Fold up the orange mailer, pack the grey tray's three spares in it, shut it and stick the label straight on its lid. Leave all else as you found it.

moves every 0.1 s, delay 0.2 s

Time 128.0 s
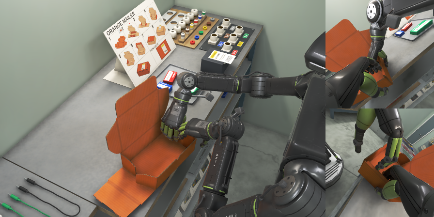C542 R514739473499600500455500411005t515538624i521560626m504556624r488556621l472562609e595701502 L529726456489598518577520440056t515489625i521417625m504418625r487417622l473415610e534720368

L499521497i501503501
L500522498
Rt501510496i500492497 Li500504501
L499522499i500505501
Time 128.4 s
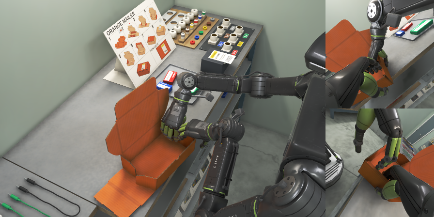C542 R514739473499600500455500411005t515538624i521560626m504557624r488556621l472562609e595701502 L529727456488597519577521440057t515489625i522416626m504418625r487417622l473415610e534720367

L499523498
Li500506501
hold
Li500507500
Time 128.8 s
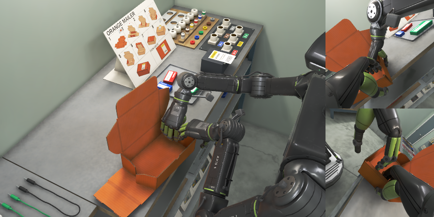C542 R514739473499600500455500411005t515538623i521559626m504556624r488556621l472562609e595701502 L529727456488597520577522440057t515489625i522415626m504418625r487417622l473415610e534720366

Li499508500
Li499509500
L498519498
L498511498i500510501
L499502499
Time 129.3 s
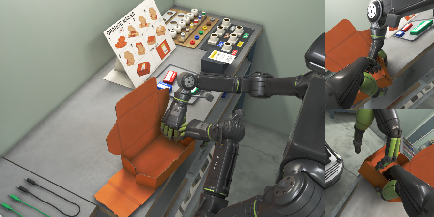C542 R514739473499600500455500411005t515538623i522559626m504556624r488556621l472562609e595701502 L529727456488597520577522440057t515489625i521415625m504418625r487417622l473415610e534721366

L500494499
L499486496i500509500
L497479490i500504500
L497480488i500495500
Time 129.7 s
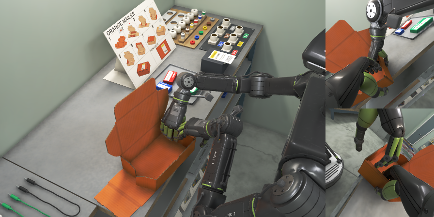C542 R514739473499600500455499410004t516538623i522560626m504556624r488556621l472562609e595701502 L528725456491599514578516439053t515489625i521423626m504418625r487417622l473415610e533719369

L498488492i500493500
Li500494499
hold
hold
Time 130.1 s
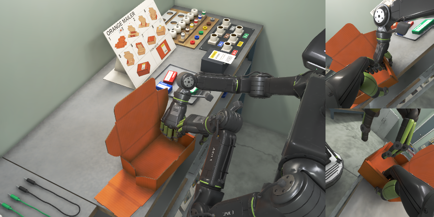C542 R514739473499600500455500411004t516538623i522560626m504556624r488556621l472562609e595701502 L527719452492599513578514439055t515489625i521419626m504418625r487417622l473415610e531717371

hold
Le513507502
Le525513504
L501499499e530515505
L500499499e527512505
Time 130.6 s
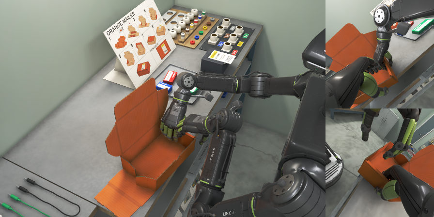C542 R514739473499600500455500411004t516538623i522560626m504556624r488556621l472562609e595701502 L527719452492599513578514439055t515489625i521418625m504418625r487417622l473415610e537720372

L500499499e516506503
Le505502501
hold
hold
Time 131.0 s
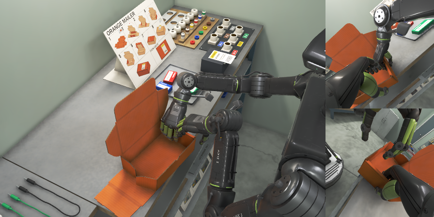C542 R514739473499600500455500411004t516538623i522560626m504556624r488556621l472562609e595701502 L527719453492599513578514439055t515489625i521418625m504418625r487417622l473415610e544723373

L498498496500501501500t500501500i500499500m500498500r500499500l500499500
L489494480501504503500e477496479
L479489463502507504500t500502500i500498500m500498500r500498500l500498500e465495460
L473486455502509505500e461490449
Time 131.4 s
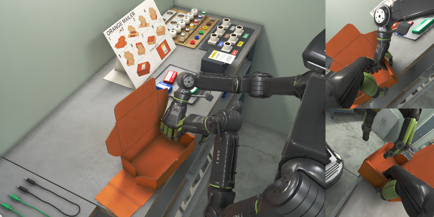C542 R514739473499600500455500411004t516538623i522560626m504556624r488556621l472562609e595701502 L527718451491599513577515438056t515489625i521418625m504417625r487416622l473414610e544723373

R500499499 L475486457501509505500e467487449
L485491473e471483463
Le473480480
L501500500500500500500e473477489
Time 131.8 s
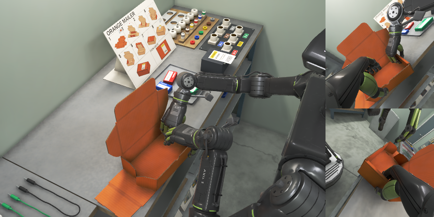C542 R514739473499600500455500411005t516538623i522559626m504556624r488556621l472562609e595701502 L515713433486598517568522430059t515491625i521416625m504416625r487415622l473413610e526718349

Le473476490
Le475474491
R501499499 L498498493501502500500t500501500i500499500m500499500e479476483
R501499499500499500500 L490496478503506502500e488480457
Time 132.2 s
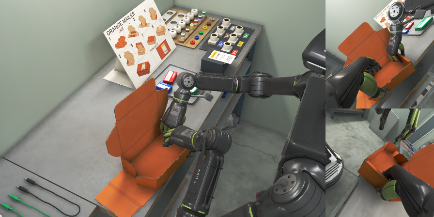C542 R514739473499600500455500411005t516538623i522559626m504556624r488556621l472562609e595701502 L515713433486598517568522430059t515491625i521416625m504416625r487415622l473413610e515707345

R502499499500497500500 L484496465505510504500
R502499498500496500500 L484497462508512504500
R502499498500495500500 L488500465510513504500
R503499498500494500500 L490502468511513504500
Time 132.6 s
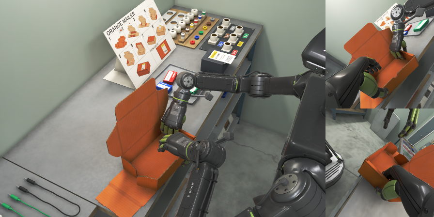C542 R514739473499600500458500409005t516538623i522559626m504556624r488556621l472562609e595701502 L510712424484596524559528424061t515491625i521415625m504415625r487415622l473413610e512701329

R503499499500494500500 L491504469512513504500
R503499499500494500500 L491504470512514503500
R503499499500494500500 L492504470512514503500
R502499499500494500500 L491503470513514503500
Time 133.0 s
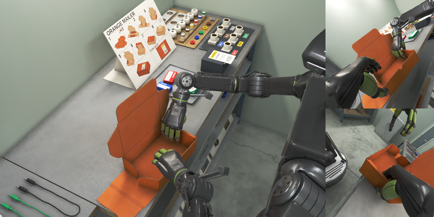C542 R515739472500600500465500406005t516538623i522560626m504556624r488556621l472562609e594700502 L506713410485590542541544420061t515491625i521415625m504415625r487415622l473413610e522688297

R502499500500496500500 L491504470513514504500
R502499500500498500500 L490503470513513504500
Rt499510497i499491497m500498498r500501500 L491503470513513503500
Rm500498499 L492504470512514503500
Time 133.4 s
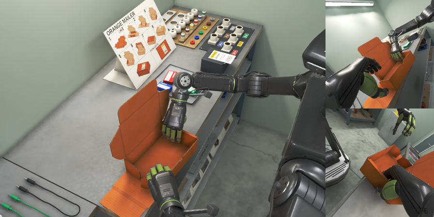C542 R516739472500600500472500404005t517538623i522560626m504555624r488556621l472562609e592700502 L501715397490580560522560423061t515491625i521415625m504415625r487415622l473413610e530668282

Rt499506498i499495498m500499499 L492505471512515504500
R501498501t500501500i500499500m500499500r500499500 L491504471512514504500
Rt500498500i501502500m500501500r500501500l500502500 L494504476510512503500
Rt500497500i501502500m500502500r500502500 L498501487505507501500
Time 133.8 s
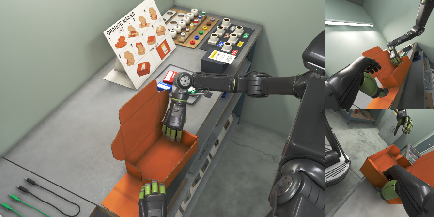C542 R516739472500600500472500404006t517538623i521561626m504556624r488556621l472562609e592700502 L496716382501565576501576435061t515491625i521415625m504415625r487415622l473413610e531664281

Rl500502500 L501499498
hold
R502498500t500497500i500503500m500503500r500503500l500503500
R501498500t500498500r500503500
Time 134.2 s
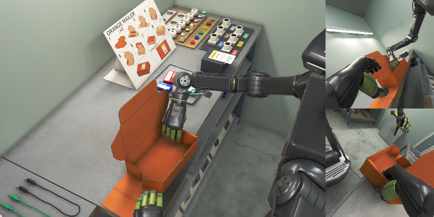C542 R516738472500600500472500404010t517535623i522563626m504558624r488558621l472564609e592700502 L496717379505562578496579438061t515491625i521415625m504415625r487415622l473413610e530665281

Rt500498500i500502500m500503500r500504500
Rt499497501m500503501r500504501l500501500
Rt499494501i499502500m500506502r500506501l500503500
Rl500503500
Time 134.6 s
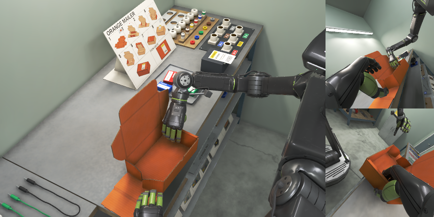C542 R516738472500600500472500404016t517532624i522566626m504561624r488563621l473566609e592699502 L496717379505562578496578438061t515491625i521415625m504415625r487415622l473413610e530665281

Rt499496500
Rm500502500
hold
hold
Rr500501500
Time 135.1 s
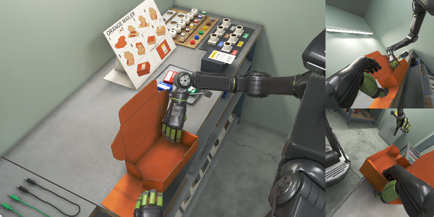C542 R516738472500600500472500404026t515527624i521568626m504567625r488568622l473569609e592699502 L496717379505562578496578438061t515491625i521415625m504415625r487415622l473413610e530665281

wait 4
R502498501 L502498501
R503498502 L503498501
hold
hold
L501499501
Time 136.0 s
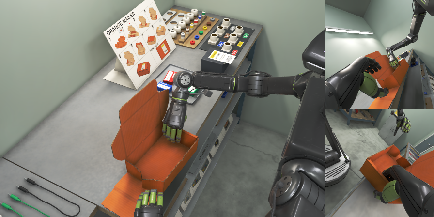C542 R516738472500600500472500404026t515527624i521568626m504567625r488568622l473569609e593699502 L496717379505562578496578438061t515491625i521415625m504415625r487415622l473413610e531665281

R501500500 Lt500498500i500502500m500502500r500502500l500501500
R501503500 L501497516496504501500t500497500m500501500l500502500
R501508500 L501495536490508503500t500500499r500501500
R501510500 L500493549487511503500t500500499r500503500l500503500
R501508501 L499493551486511504500t500495500i500504500m500502500r500506500l500505500
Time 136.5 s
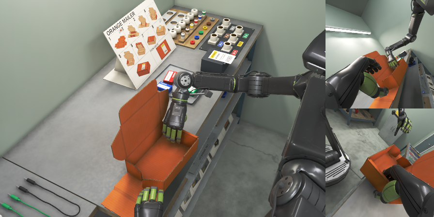C542 R516739472500600500472500404026t515527624i521568626m504567625r488568622l473569609e593700502 L496716384507565575493576435058t515490625i521417625m504416625r487416622l473415610e530666282

R501505501 L499493550486510504500i500506500m500505500r500505500l500503500
L500494550486510503500t500495500r500504500l500503500
Ri500501500 L503498550489508502500t500497500m500505500
L507504550493505502500t500496500i500502500m500501500r500501500
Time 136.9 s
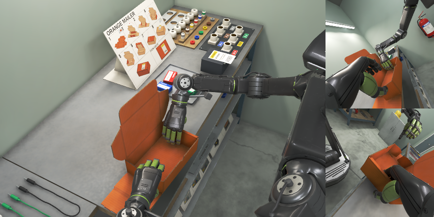C542 R516741472499600499472499404025t515527624i521566625m504567625r488568622l473569609e593701501 L496714408516581556477559422049t515485624i521422625m504420625r487422622l473419610e513674299

L509511538t500500501i500501500m500501500l499499500
L508518522t500497500i500502500m500501500l499500500
L504524509t500501500i500500501
L503525504i500499500
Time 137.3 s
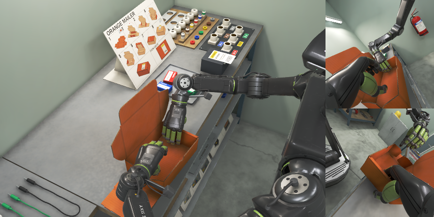C542 R516741472499600499472499404025t515527624i521567625m504568625r488568622l473569609e593701501 L498719424517585550472553420045t515483625i521424625m504422625r487423622l472420610e505677313

Rm501500500 L505517500t500501500i500499500
L511507497
Ri499502501 L515501496
L516499496
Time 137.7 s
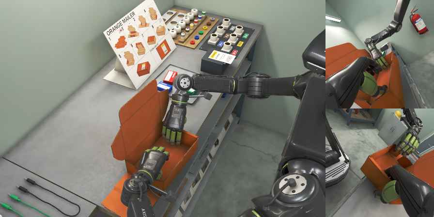C542 R516741472499600499472499404025t515527624i521567625m504567625r488568622l473569609e593701501 L501727425517585550472553420045t515483625i521423625m504423625r487423622l472420610e507681314

Ri499502501 L509497499
Rm499500500 L499495503
L495495504
L497497503
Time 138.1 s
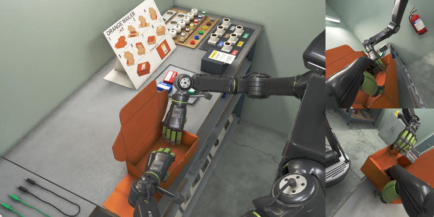C542 R516741472499600499472499404025t515527624i521567625m505567625r488568622l473569609e593701501 L504727424517585550472553420044t515483625i521423625m504423625r487423622l472420610e507680312

hold
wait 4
Ri500502501 L500500500
hold
hold
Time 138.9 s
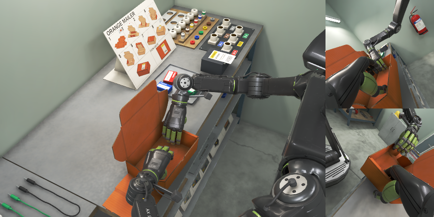C542 R516741472499600499472499404025t515527624i521567625m504567625r488568622l473569609e593701501 L503726425517585550472553420044t515483625i521423625m504423625r487423622l472420610e507680314

Ri500503500 L505500498
L510500496
L512500496
L512500496
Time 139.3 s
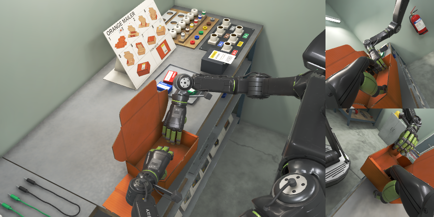C542 R516741472499600499472499404025t515527624i521567625m504567625r488568622l473569609e593701501 L503726425517585550472553420044t515483625i521423625m504423625r487423622l472420610e507680313

Ri499502501 L511500496
L510500496
L507500498t501501500
hold
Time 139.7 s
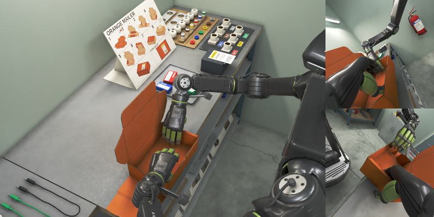C542 R516741472499600499472499404026t515527624i521568625m504567625r488568622l473569609e593701501 L508726423517585550472553420044t514482624i521423625m504423625r487423622l472420610e508680310

L501499500
Ri500500501
R502501501t500497500i500503501m500503500r500503500l500504500 Lt501502500
R501482500 L499496501
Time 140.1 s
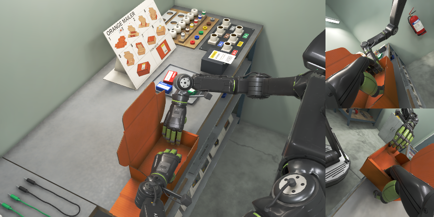C542 R516741472499600499472499404026t515527624i521569625m504567625r488568622l473569609e593701501 L509727422517585550472553420044t514483624i521423625m504423625r487423622l472420610e508680310

R500459499t500495500i500507500m500505500r500505500l500505500e494484509 L498493502t502502500
R500446498t500496500i500503499e492479511 L498490501t501500500
R501450497500502500500t500496500i500502499m500503500r500503500l500503500 L499489500t500499500
R500466495500508500500 L499486499t499499500
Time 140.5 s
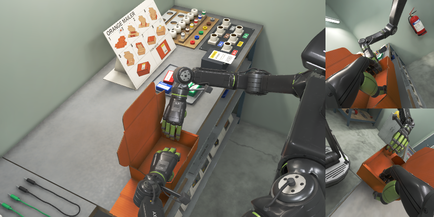C542 R515730472500600500472500404035t515523624i521573626m504571625r488572622l473574609e592698503 L508725423517585550472553420046t516484624i521423625m504423625r487423622l472420610e508679310

R499482492500513500500m500501500 L498484498
R498493490499516500500l500501500 L498484498
R497498488499518500500t500499500m500501500r500501500 L498485497500499500500
R497501488500519500500 L496488496499498500500
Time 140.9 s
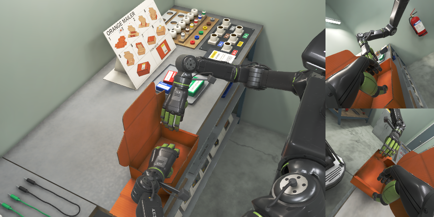C542 R515717469499600500459500409039t515520624i521574625m504574625r488574622l473576609e591693506 L507719422517585550472553420045t515484624i521423625m504423625r487423622l472420610e507676309

R497501488500519500500t500499500i500501500m500501500l500501500 L494491495499497500500t500499500i500501500r500501500l500501500
R497501488500519500500 L492494493499496500500m500501500
R497501487500519500500t500499500i500501500m500501500r500501500 L491497492499495501500m499500500
R497501487500519500500 L490499492499495501500t500495500i500502500m500501500l500501500
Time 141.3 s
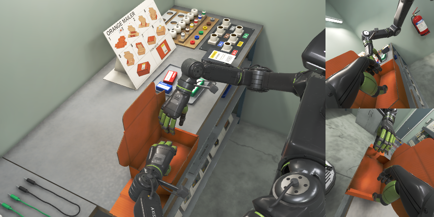C542 R513718464499600500435500424040t515519624i521574625m504575625r488575622l473577609e593695505 L505715421515585550475552419045t515483624i521424625m504423625r487423622l472421610e507673307

R498501488500519500500t500499500i500501500l500501500 L489499492499495500500t500499500i500501500r500501500
R498502488499519500500 L489499491498494500500t500495499i500503500m500502500
R497502488499519500500t500499500m500501500r500501500 L490499491498494500500t499500500i500501500m499500500r500501500l500501500
R497503488500518500500 L490499492499495501500t500501500m500501500
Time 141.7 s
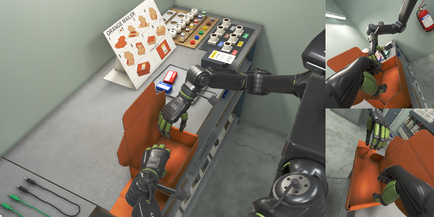C542 R511719458500600500414500448042t515518624i521576625m504575625r488576622l473578609e594699503 L499714416510586549483550415040t515480624i521425625m504424625r487424622l472422610e509670303

R498507489500516500500 L490500492499495501500i500499500
R499518492500513500500 L491501493499495500500
R499529494500509500500 L493503494499496500500r500501500l500501500
R501542497500505500500 L495507497499497500500
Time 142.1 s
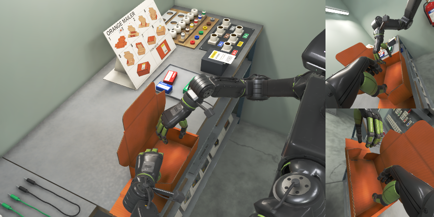C542 R510723453500600500404500471043t515518624i521576625m504576625r488577622l473578609e593703499 L494715412506587549489549414040t515481624i521426625m504425625r488424622l472422610e511669300

R501547500 L498510499
R502532501 L501508500
hold
hold
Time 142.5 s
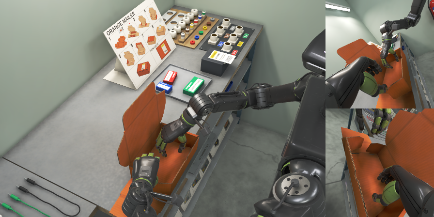C542 R510740453500600500403500475043t515518624i521576625m504576625r488577622l473578609e597709496 L493719411505588548491548413040t515481624i521426625m504425625r488425622l472423610e511669300

hold
R501499500
hold
L502498501
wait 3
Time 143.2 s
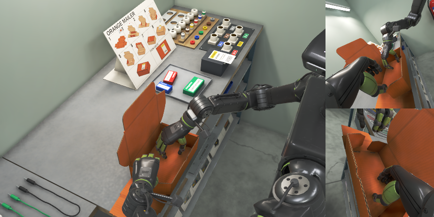C542 R509741453500600500403500475043t515518624i521576625m504576625r488577622l473578609e598710495 L493719411505588548491548413040t515481624i521426625m504425625r488425622l472423610e512670300

R501500500
R501503500
R502506500
R502508500
R502509501
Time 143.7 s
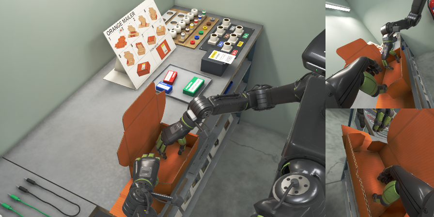C542 R509741452499600500403499475044t515517624i521576625m504576625r488577622l473578609e598710495 L493719411505588548491548413040t515481624i521426625m504425625r488425622l472423610e511670300

R502510501
hold
Rt501501501i500501500m501500500
hold
R503511501t501502501
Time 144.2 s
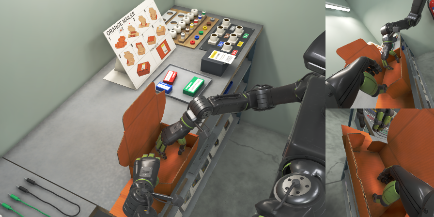C542 R509741452500600500403500475044t515517624i521576625m504576625r488577622l473578609e597710495 L493719411505588548491548413040t515481624i521426625m504425625r488425622l472423610e511670300

hold
L500510501499499501500
L499529501499498501500
L500535508497496500500
L500525520493492500500
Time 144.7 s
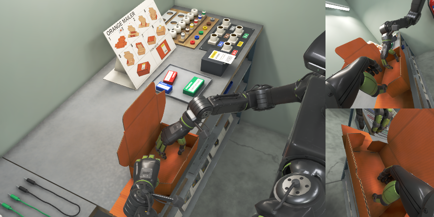C542 R509741452500600500403500475044t515517624i521576625m505576625r488577622l473578609e597710495 L493722411504588547491547412040t515481624i521426625m504425625r488425622l472423610e511670301

L502512526491490501500
L503503521492492501500
Rt501502500 L506499515495494499500
Re507504499 L507500511495495498500e483445545
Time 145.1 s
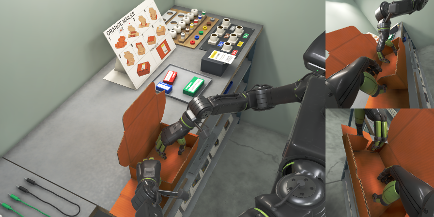C542 R509741452500600500403500475044t515517624i521576625m505576625r488577622l473578609e597710495 L493732419499592539501539408040t515481624i521426625m504425625r488425622l472423610e505668310

L501501506494493500500e489443549
Rt501503501 L497501504493492501500e495458541
Ri500500501m499500501 L500502506492491500500e498476531
L505501509492491499500e499484528
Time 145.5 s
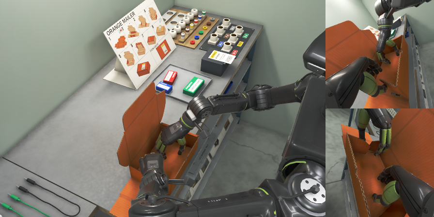C542 R509741453500600500403500475044t515517624i521576625m505576625r488577622l473578609e597710495 L494732423496595532510532406041t515481624i521426625m504425625r488425622l472423610e497645328

L509502511491490498500e500484532
Rt501503500m500501500 L513502511490489498500t500499500e502484536
Ri500500499 L524503509492491499500e502490530
R503512500500500500500 L532502506495495499500e501499520
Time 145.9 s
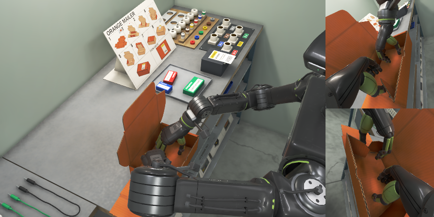C542 R509741453500600500403500475044t515517625i521576626m504576626r488577622l473578609e597710495 L497733428495598518526519405041t515481624i521426625m504425625r488425622l472423610e497634345

Rt500503499i500500499 L523501502497498499500e499503507
R503511500 L506499500e499502499
L487493498501500500500e500499488
Rt500504500m500501500 L474486497502502500500t502501500e500498475
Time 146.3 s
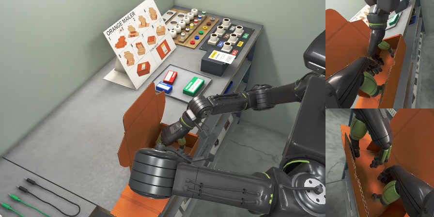C542 R509741453500600500403500474044t515516624i521576625m504576625r488577622l473578609e597710495 L506733429495599512530513406039t514480624i521426625m504425625r488425622l472423610e497634350

L476481493506506501500e500505460
Rt500503500 L483480488509510502500
R502511500t500506500i500498500m500499500 L486479482509510502500
Rt500507499i500497500 L485476478507508501500
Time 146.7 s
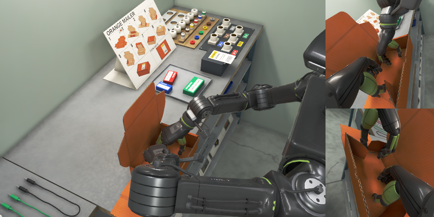C542 R509741453500600500403500474044t515517624i521576625m504576625r488577622l473578609e597710495 L497726426495598521522521405040t515481624i521426625m504425625r488425622l472423610e498636335

Rm500499500 L486475472505505500500
Rm500499500 L487475468504502500500t500502500i500498500m500498500r500498500l500498500
Rt500507500i500498500 L493483468507503500500
L500493469512504500500t500504500i500496500m500496500r500496500l500496500
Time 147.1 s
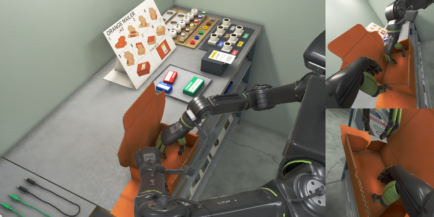C542 R509741453500600500403500475044t515516624i521575625m504576625r488577622l473578609e597710495 L491717416495596529514529405040t515481624i521425625m504425625r488425622l472423610e501635321

L505501468515505500500
L505503468516505500500t500505500i500496500m500496500r500495500l500496500
Rt500506500 L505504468516505500500
Ri500499500 L505504468516505500500t500505500i500496500m500496500r500496500l500496500
